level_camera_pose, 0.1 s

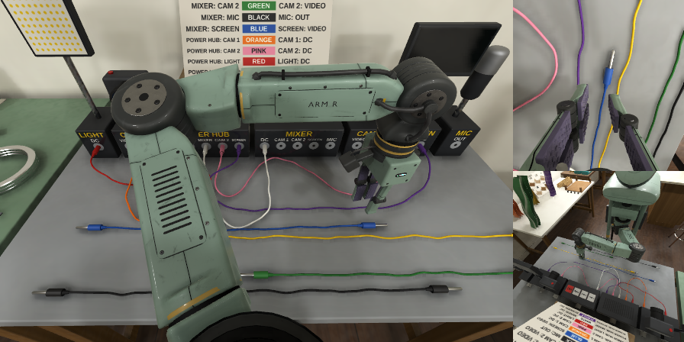R 231 416 321, 4 100 1, 18 0 -98, 25. Base. Head 0 46. Camera 1322, 0 72 70, 100 0 0
R558604330504600501518500402025 B500500500 E500500

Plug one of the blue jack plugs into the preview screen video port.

R565607327505600500502500400025
